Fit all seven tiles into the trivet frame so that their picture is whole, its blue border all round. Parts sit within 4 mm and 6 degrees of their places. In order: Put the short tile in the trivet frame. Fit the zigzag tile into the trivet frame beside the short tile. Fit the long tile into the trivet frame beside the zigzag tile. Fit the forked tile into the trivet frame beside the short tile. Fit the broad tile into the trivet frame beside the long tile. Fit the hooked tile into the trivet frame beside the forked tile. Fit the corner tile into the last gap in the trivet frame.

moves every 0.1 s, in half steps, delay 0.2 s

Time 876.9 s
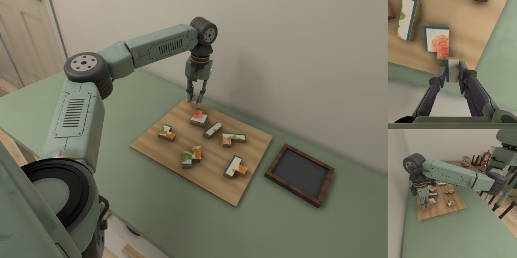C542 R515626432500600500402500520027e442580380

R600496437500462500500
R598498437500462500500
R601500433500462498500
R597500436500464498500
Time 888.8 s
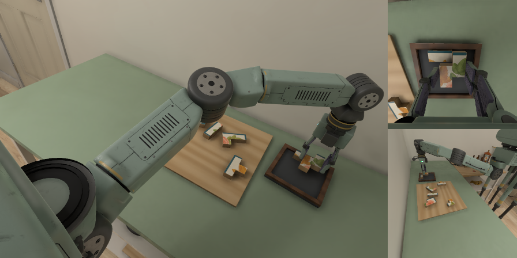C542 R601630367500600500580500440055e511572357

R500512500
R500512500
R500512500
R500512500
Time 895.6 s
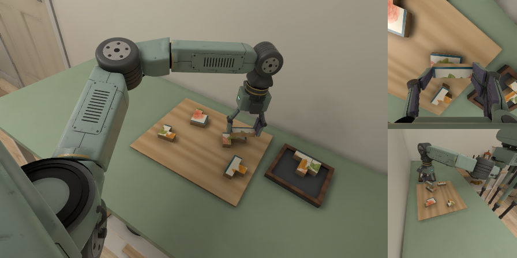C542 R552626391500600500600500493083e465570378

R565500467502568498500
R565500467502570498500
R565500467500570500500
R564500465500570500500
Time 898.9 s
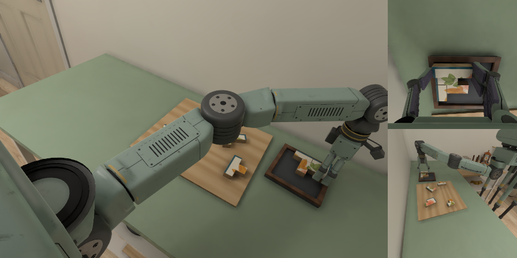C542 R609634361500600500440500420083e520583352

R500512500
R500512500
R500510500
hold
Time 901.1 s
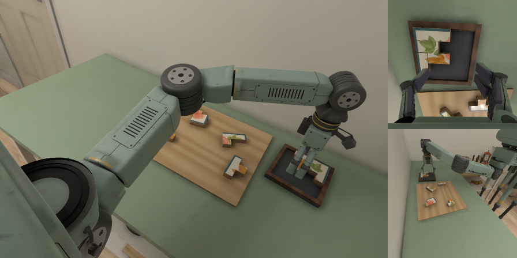C542 R582627362501600501444501417096e492577371

R393506505498494502500
R395508505498494502500
R397510504498494502500
R403512505498494502500
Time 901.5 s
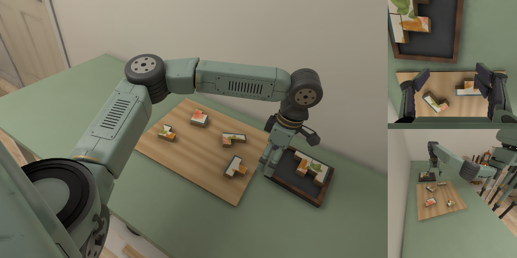C542 R560628363501600501447501415096e471577378

R415514505
R437514502498498502500
R462512502498498500500
R484510501
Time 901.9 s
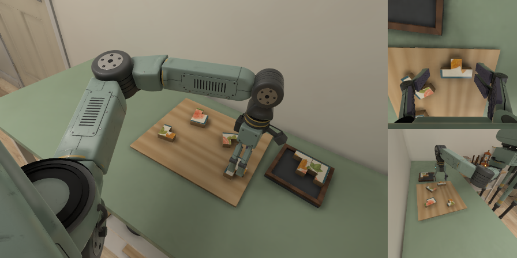C542 R542630364500600501449501414096e454579380

R494510501
hold
hold
hold
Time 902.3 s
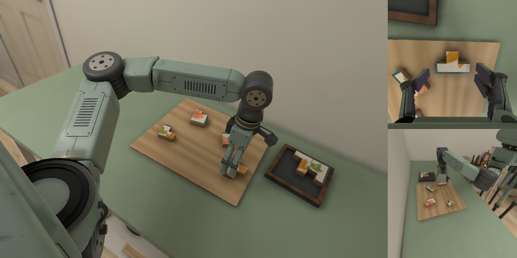C542 R540632364500600500450500414096e451580380

R500508500
R500516500500500502500
R500520500
R500518500
R500514500
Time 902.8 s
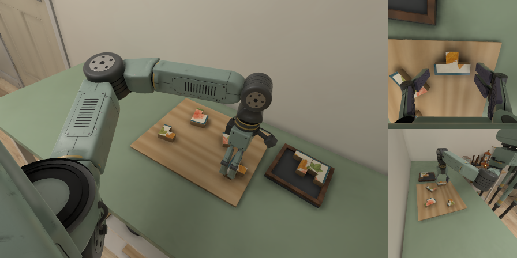C542 R540634364500600500450500414096e452581381

R500508502500500500482
R500504500
R500502500
R500502500
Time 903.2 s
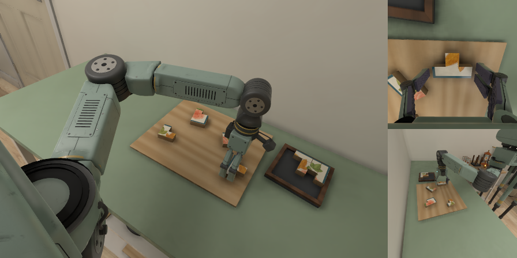C542 R540637364500600500450500414094e452582381

hold
hold
hold
hold
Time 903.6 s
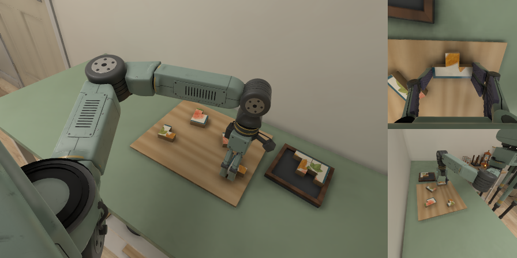C542 R540637364500600500450500414083e452582381

R500488500
R502474502
R513462504
R530460508500502500500
R558466517500504500500
R584474524500506500500
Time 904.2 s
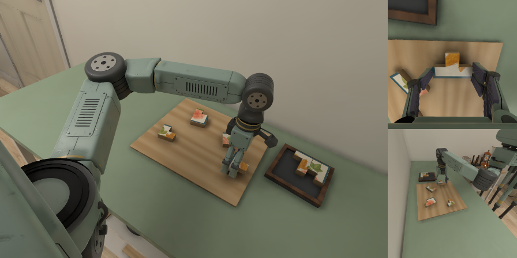C542 R542631365500600500450500414083e454578380

R602484528500508500500
R604494530502508498500
R604502530502508498500
R604506530502508498500
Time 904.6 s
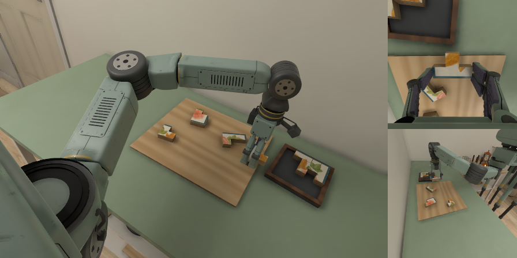C542 R559626370499600499445498416083e473577378

R597512527502508498500
R584512524504508497500
R563512518
R539512512
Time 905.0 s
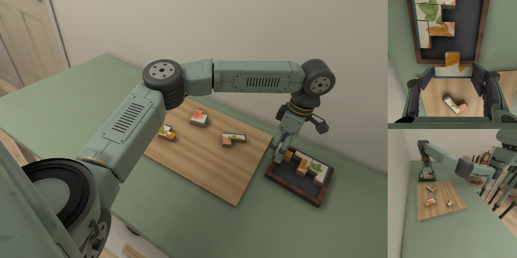C542 R580628376499600499441498419083e493579371

R518512507
R507510503
R500506500500502500500
R500502500
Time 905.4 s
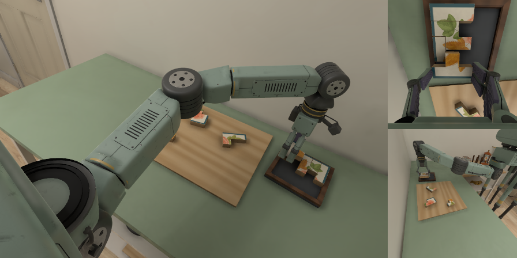C542 R587630378500600500440500420083e498580369

hold
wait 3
R500502500
R500504500
R500508500
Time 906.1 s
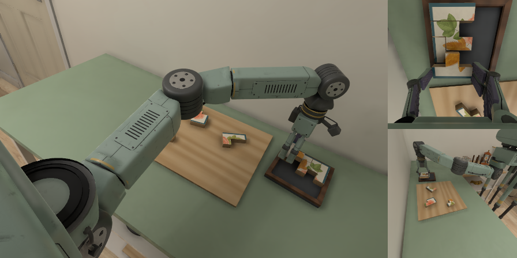C542 R587631378500600500439500421083e498581369

R500512500
R500512500
R500512500
R500510500
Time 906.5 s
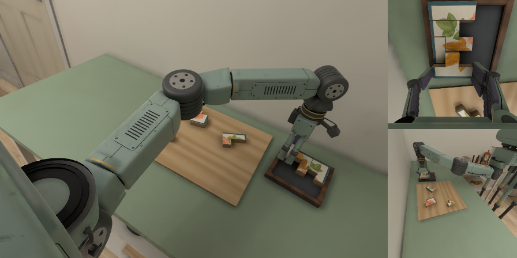C542 R587633378500600500439500421083e498582369

R500512502
R500512502
R500512500
R500508500
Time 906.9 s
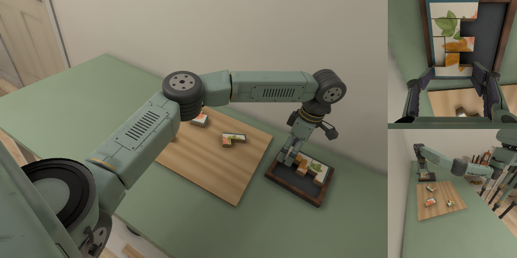C542 R587635378500600500439500421083e498583370

R500508500
hold
hold
R500500500500500500510
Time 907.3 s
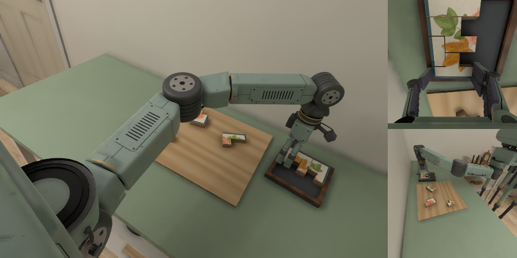C542 R587636378500600500439500421083e498583370

R500500500500500500506
hold
hold
hold
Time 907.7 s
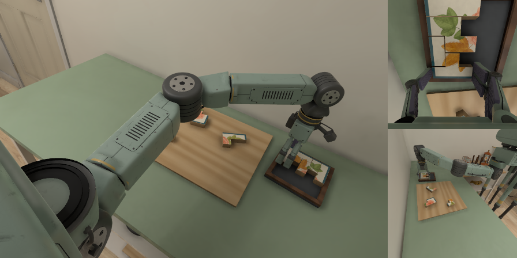C542 R587636378500600500439500421089e498583370

hold
R500488500
R498474500500498500500
R487464507500490500500
R473462516500480500479
R449468531500460500500
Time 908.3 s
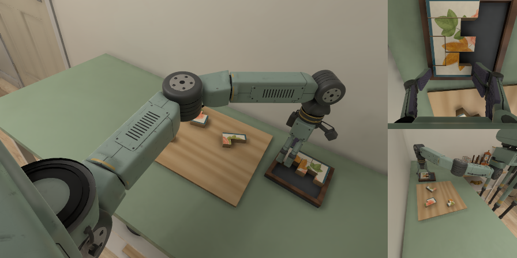C542 R587633378500600500440500420089e497581370

R425474542500442500500
R408484551500430500500
R406490552500428500500
R408496551498428500500
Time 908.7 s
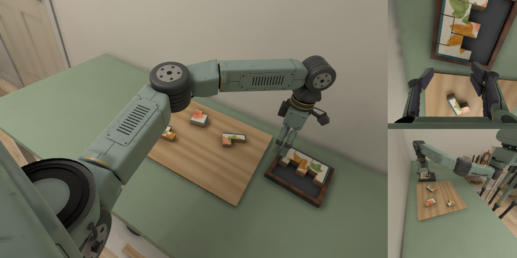C542 R575627385500600500469500405072e483577375

R406498552498428500500e412498520
R406500552500428500500
R407502554500428500500
R407502554498428502500
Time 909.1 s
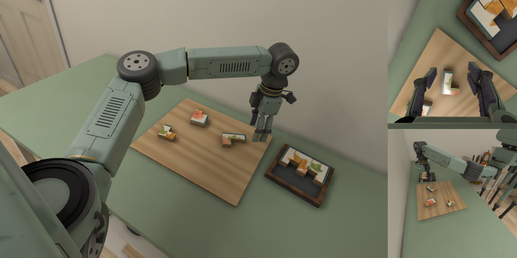C542 R555626396501600500520500402068e464576379

R406502552498426502500
R408504551500428500500
R406506552500428500500
R412510548500432500500
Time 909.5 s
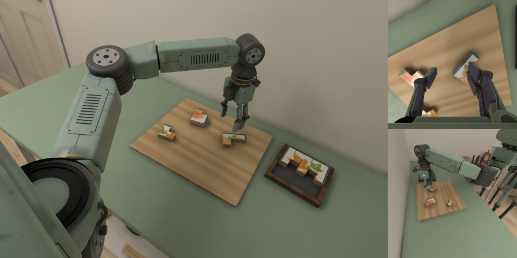C542 R536626406500600500567500426068e448575379

R425512542498442502500
R447512529498460502500
R467512519500474500500
R486510509500488500500
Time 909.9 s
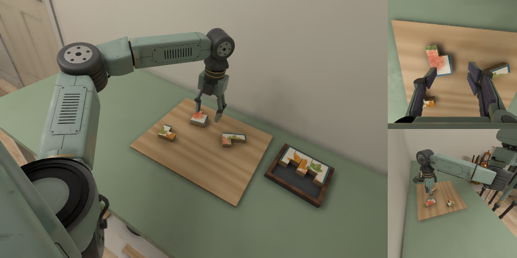C542 R518628416500600500593500463068e436574377

R496508503
R500506500
hold
hold
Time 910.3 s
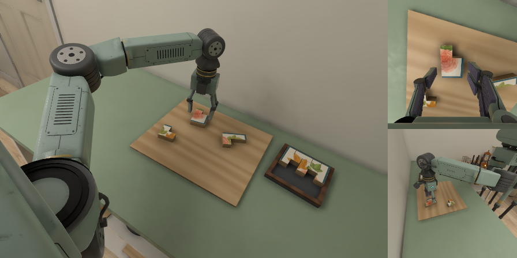C542 R515630418500600500596500471068e435575377

hold
R500508502
R500518502502500500500
R500522502
R498520500
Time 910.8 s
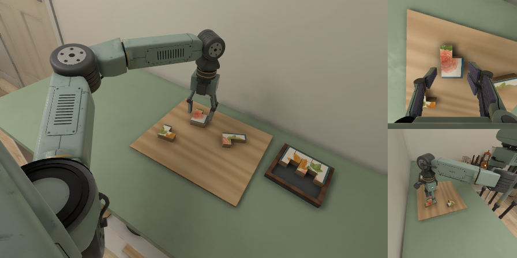C542 R515632418500600500595500470068e434576377

R498514500
R500508500500500500482
R500504500
hold
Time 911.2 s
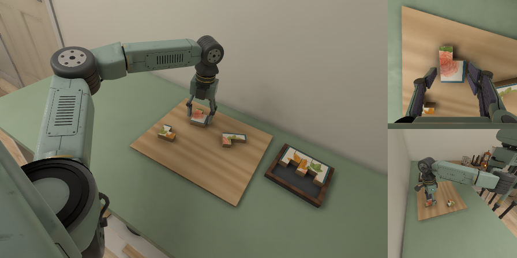C542 R515635418500600500596500470068e434577378

R500502500
hold
hold
R500488500500500500494
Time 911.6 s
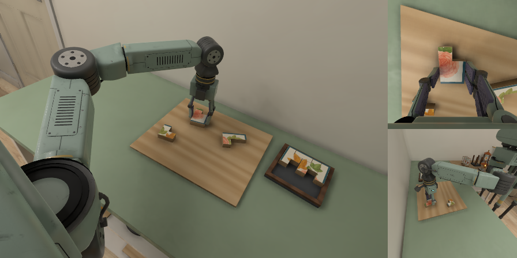C542 R515636418500600500595500470055e434577378

R502474500
R511462492
R524460479500502500500
R547466460500506500500
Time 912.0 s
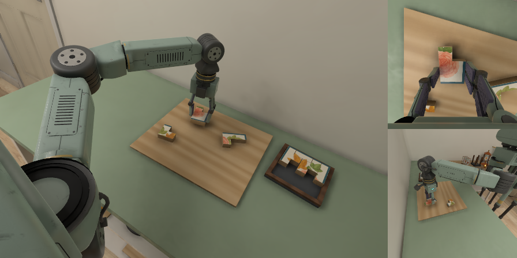C542 R516631417500600500596500470055e435575377

R568472443500510500500
R578482433500510500500
R583488428500510500500
R584496430498510500500
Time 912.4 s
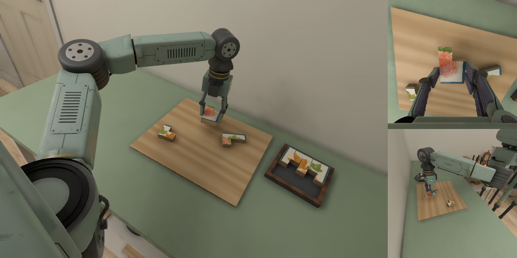C542 R528625407500600501594500465055e443571378

R584498430498512500500
R584500430500510500500e569504500
R584500430500510498500
R582500430500510498500
